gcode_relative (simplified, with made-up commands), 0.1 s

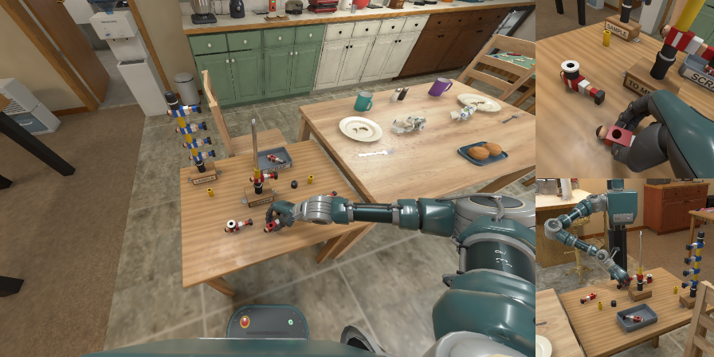R 414 -19 23, -23 33 -92, 83 55 -1, 18, tips 15 28 124, 24 61 125, 7 62 125, -9 40 61, -20 39 55. Base. Head 0 51. Camera 129 -3 654, 62 1 -78, 1 -100 0

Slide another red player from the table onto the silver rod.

G91 G1 X0.8 Y0.0 Z13.6 A0.0 B0.0 C0.0 S3.2
M100 (little) -0.5 0.0 -1.7
